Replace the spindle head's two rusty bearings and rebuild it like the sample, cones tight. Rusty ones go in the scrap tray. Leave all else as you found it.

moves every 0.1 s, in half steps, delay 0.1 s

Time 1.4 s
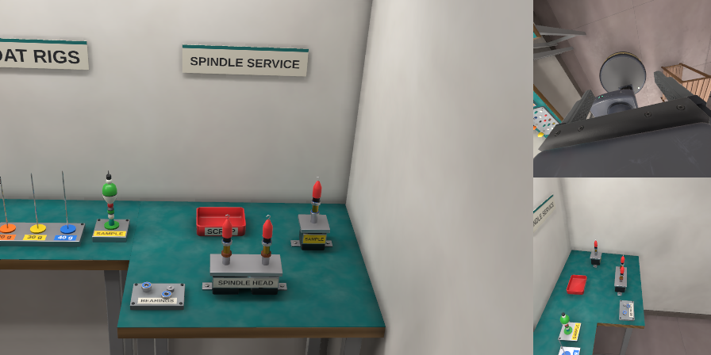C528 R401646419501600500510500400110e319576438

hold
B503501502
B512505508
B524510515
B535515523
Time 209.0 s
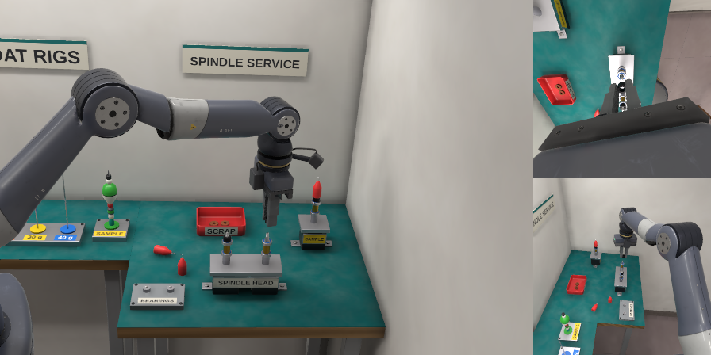C528 R512685548500600500533500406015e438608511

hold
hold
R498510499
R496524500503500499500
R496532500
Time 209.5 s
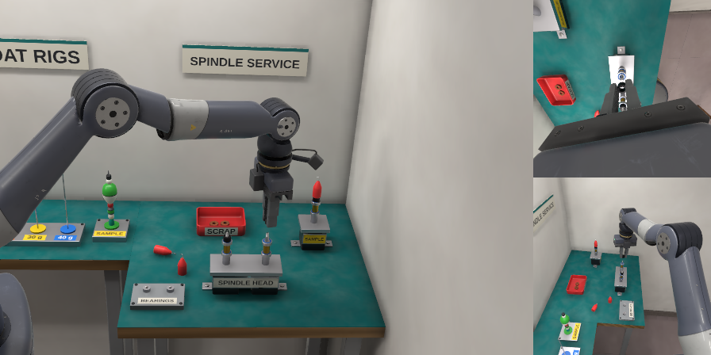C528 R512686548500600500533500406015e438609511

R498532499
R499532497
R499526497
R498516499
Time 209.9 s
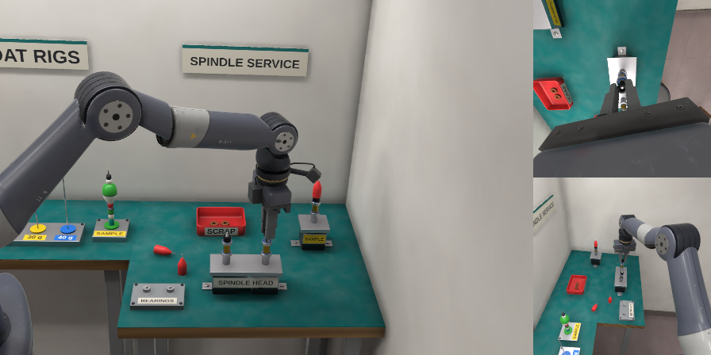C528 R512694548500600501533501406015e439610512

R498508499
R498502499
R498500499500500500512
hold
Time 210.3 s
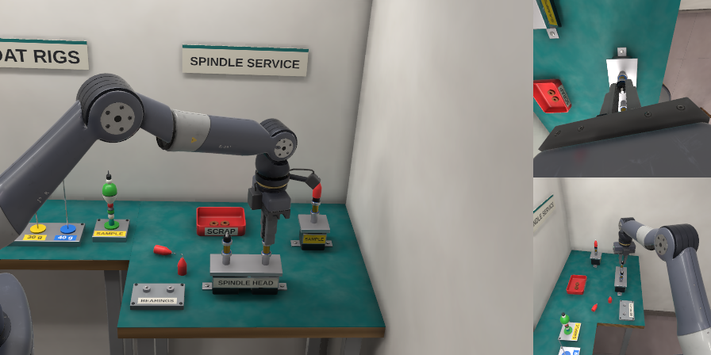C528 R512696548500600501533501406015e440611512

hold
R499498497
hold
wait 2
R498492499
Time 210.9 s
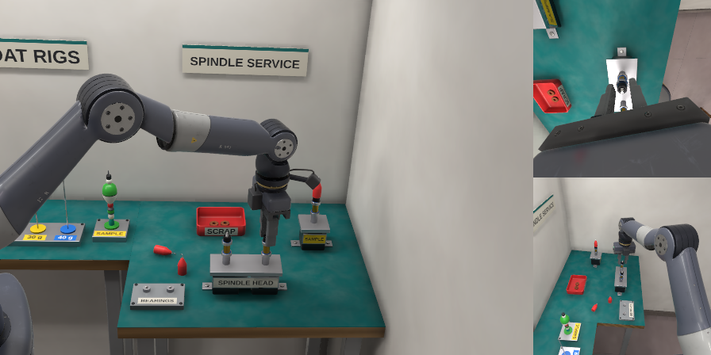C528 R512696548500600501533501406027e440611512

R498482499
R498468499
R494458499
R469454504
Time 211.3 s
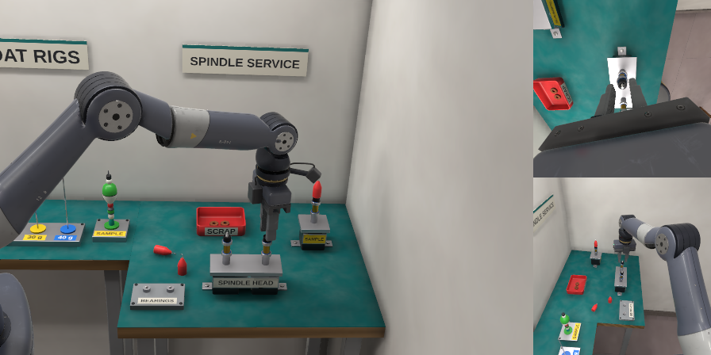C528 R511692548500600501533501406027e439610512

R437458511
R412474517
R400492518500502500503
R394502519
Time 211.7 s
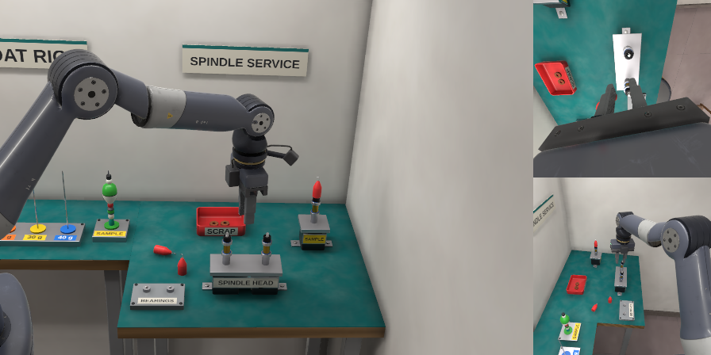C528 R497685551500600501533501406027e430600511

R394510519499500502500
R400530518
R412550517
R430572511500500500500
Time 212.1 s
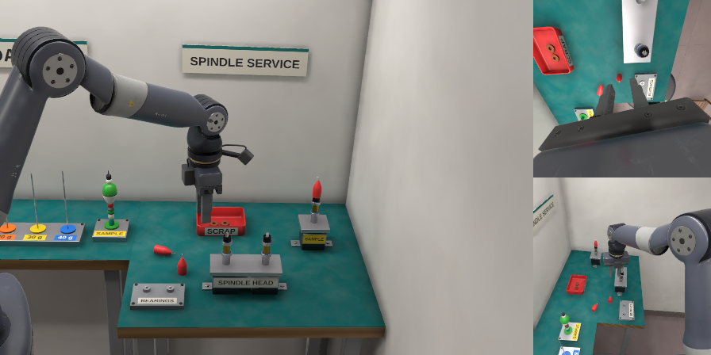C528 R475690556500600500532500405030e417592511

R451584507
R473578502
R488562500
R497540498
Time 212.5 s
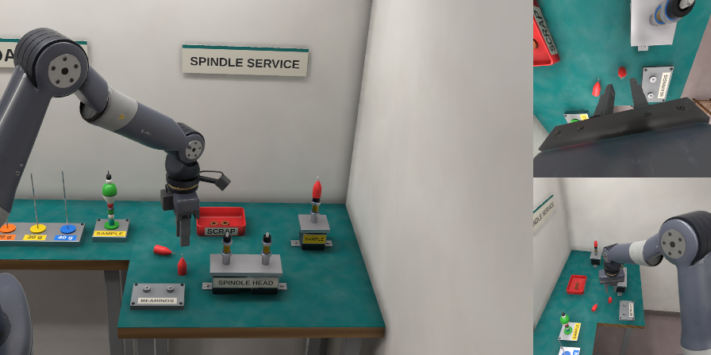C528 R466707558500600500532500405030e416594515

R498522499
R499508497
hold
hold
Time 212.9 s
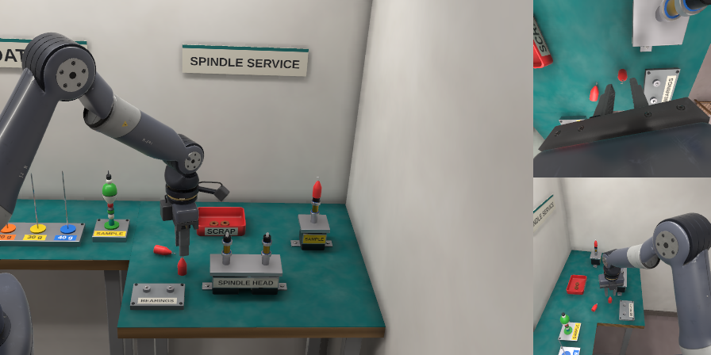C528 R465712558500600500533500405030e419596517

hold
R499508497
R499520497
R499540497
R499554497
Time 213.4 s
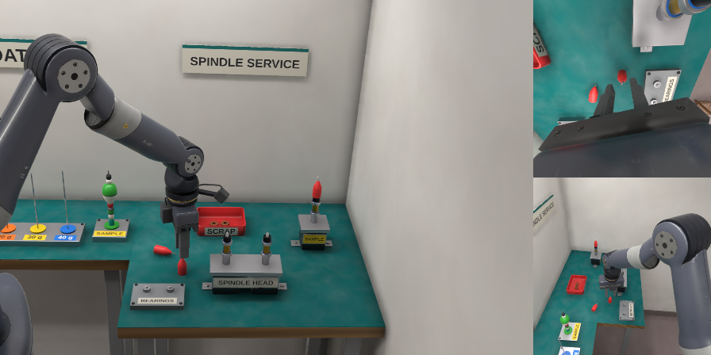C528 R465714557500600500533500405030e419597518

R499552497
R498542499
R498526499
R500512500
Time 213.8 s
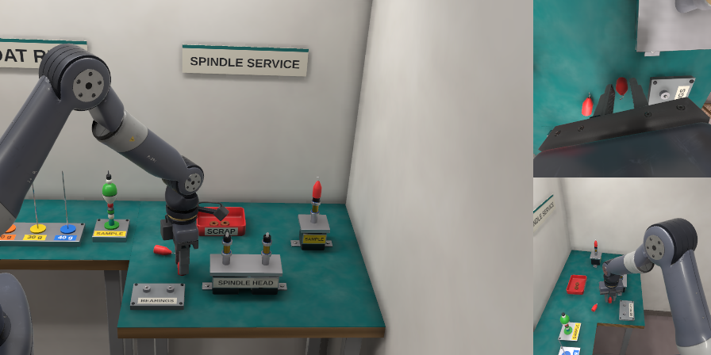C528 R465726558500600500533500405030e425603522

hold
hold
R499498497500500500470
hold
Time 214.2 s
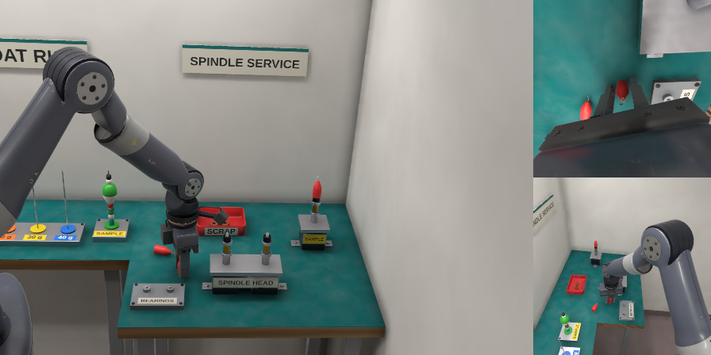C528 R466727558500600500533500405030e425603523

hold
hold
hold
hold
R498494499
